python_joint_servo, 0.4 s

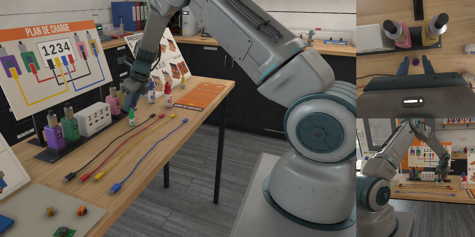R joints 14 50 -21 84 46 36 -61, 666 -278 55, 37 0 -93, 0 -100 0, 35. Torso joints 551. Base. Camera 114 460 427, 39 -82 -42, -90 -43 0
arm.servo_j([0.249, 0.868, -0.374, 1.471, 0.808, 0.632, -1.064])
arm.gripper.move(0.035)
torso.move(0.551)
base.move(0.000, 0.000, 0.000)

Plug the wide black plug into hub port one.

arm.gripper.move(0.025)
